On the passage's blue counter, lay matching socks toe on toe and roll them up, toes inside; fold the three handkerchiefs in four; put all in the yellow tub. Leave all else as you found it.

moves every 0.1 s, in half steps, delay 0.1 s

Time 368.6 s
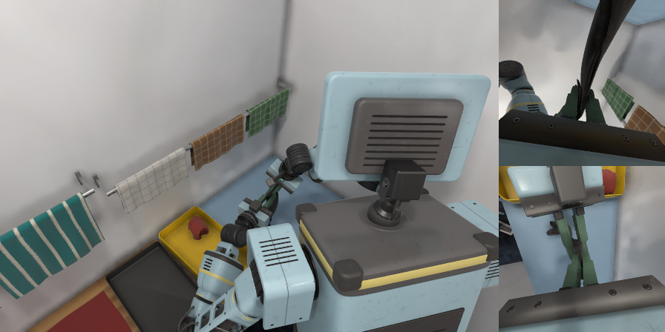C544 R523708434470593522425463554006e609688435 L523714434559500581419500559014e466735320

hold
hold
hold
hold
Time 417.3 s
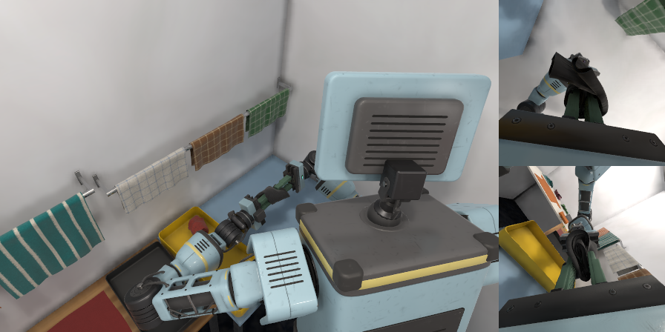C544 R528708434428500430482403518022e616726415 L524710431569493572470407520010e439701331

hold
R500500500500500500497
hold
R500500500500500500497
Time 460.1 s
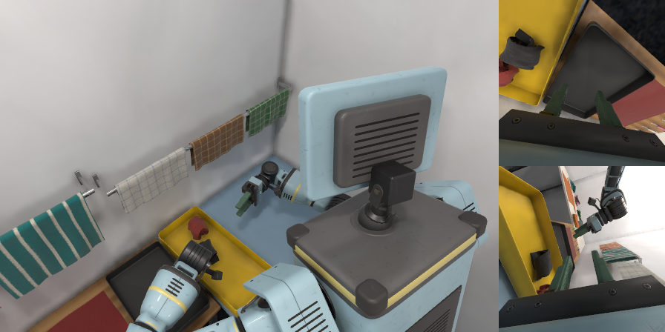C544 R493725424443508418495400494036e588724425 L449742365469594514459500409050e443682284

R503472522528514520500
R503472522530512519500
R503472522530512519500
R504472524531512517500
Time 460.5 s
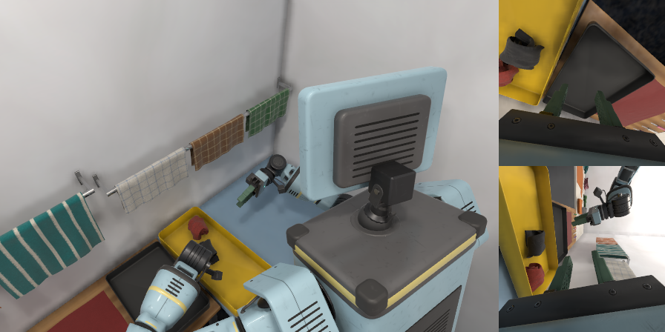C544 R494718429432516428509405470036e593726426 L449742365469594514459500409050e443682284

R504474524531510517500
R503470522533510516500
R503472522532510514497
R502472525532508514500
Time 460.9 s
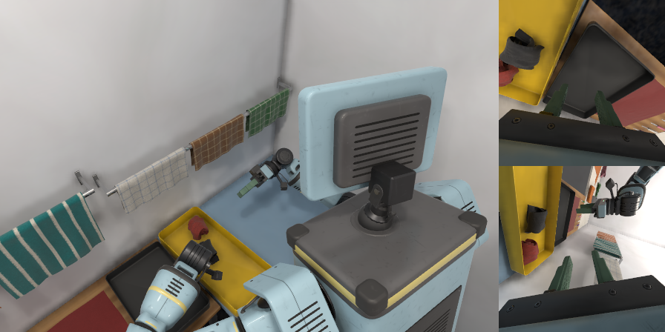C544 R495712435424523439517416448036e597727429 L449742365469594514459500409050e443682284

R502474525532508514500
R502474525534508512500
R504472524535508511500
R504472524535508511500
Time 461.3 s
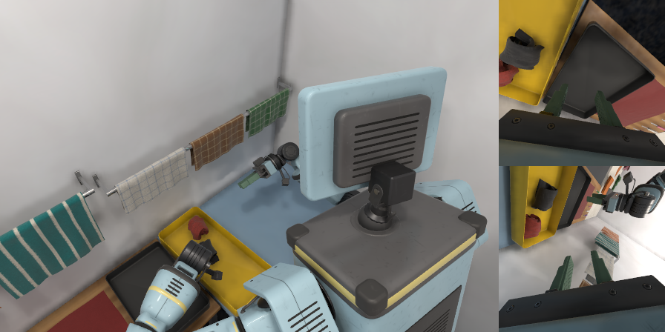C544 R495706440418529450520434428033e599725432 L449742365469594514459500409050e443682284

R502474525535508509500
R502472525536506507500
R502472525536506507500
R502472525536506507500
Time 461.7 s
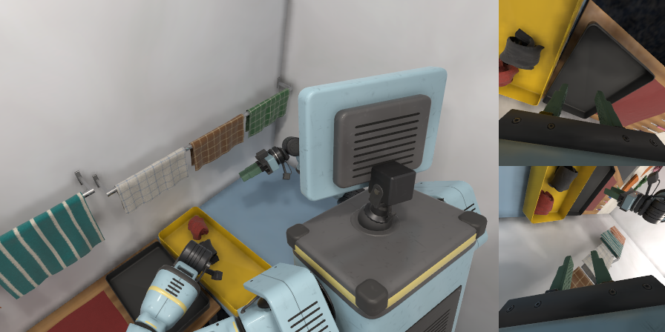C544 R496700445414535464520457412033e601722436 L449742365469594514459500409050e443682284

R505472526537504504500
R505472526537504504500
R503472527537504502500
R503474527536504500500
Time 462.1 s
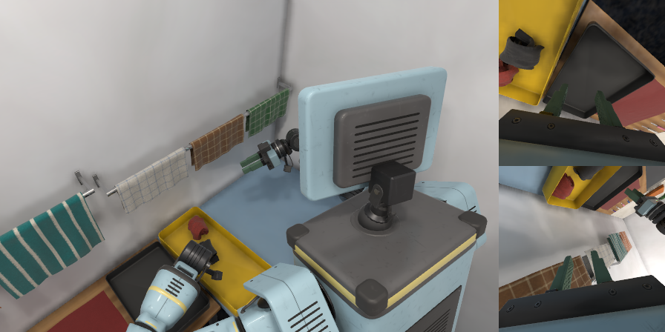C544 R497694450411540477517484403033e603718440 L449742365469594514459500409050e443682284

R502472525538504500500
R502474525538504500500
R503472527537504498500
R503472527537502496500
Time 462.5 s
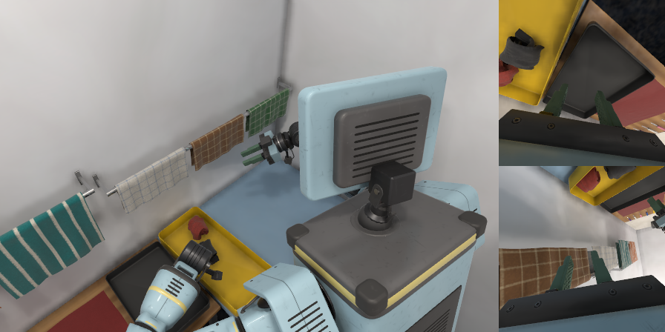C544 R497688456411544492514511402033e604712444 L449742365469594514459500409050e443682284

R503472527537502496500
R503472527536502494500
R503472528536502494497
R501472529537502492497
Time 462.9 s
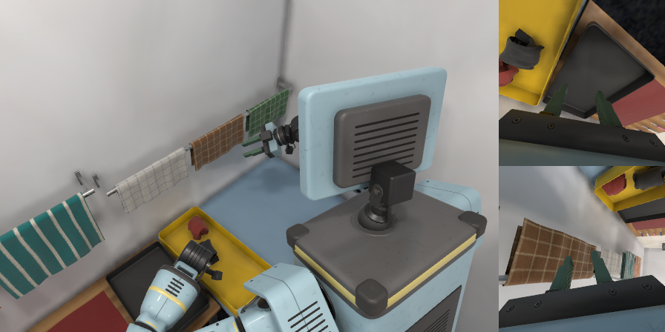C544 R498682461412548506513537408033e604705448 L449742365469594514459500409050e443682284

R501472527537502492500
R501470527535502490500
R503472527534502488500
R503472528536502488500
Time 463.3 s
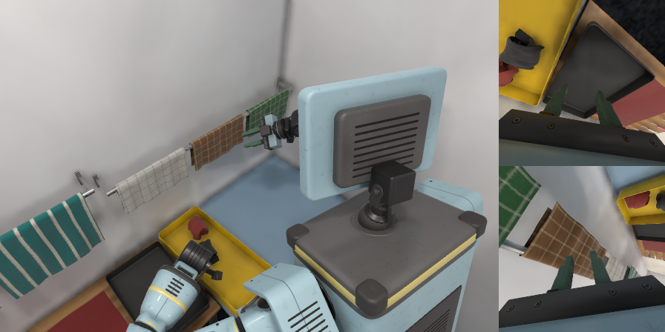C544 R498675467416549521515560421030e604698452 L449742365469594514459500409050e443682284

R503472527535500486500
R501472527535500484500
R501470527535502484500
R501472527533502485500
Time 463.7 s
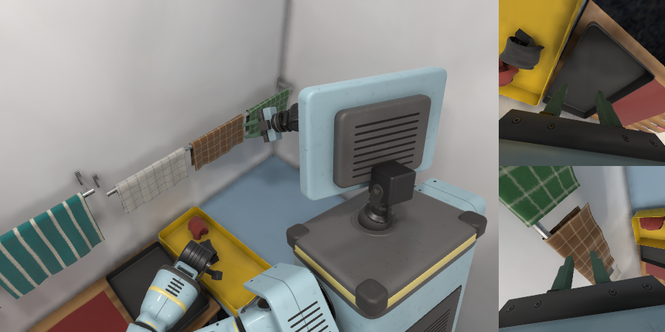C544 R499670472420551533521574437030e603689454 L449742365469594514459500409050e443682284

R503472527532500483500
R503472527532500481500
R502472525530502481500
R501482516519502487500
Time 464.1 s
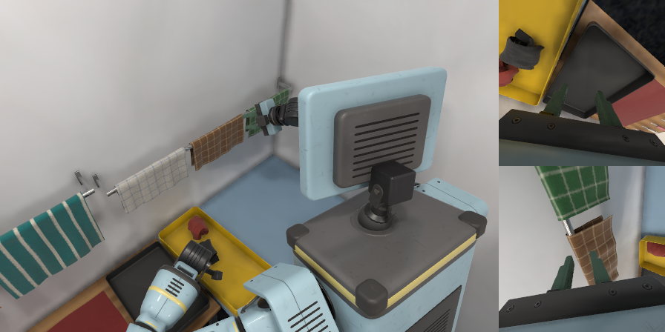C544 R499663479428550548532585459030e601680455 L449742365469594514459500409050e443682284

R500494506
hold
hold
hold
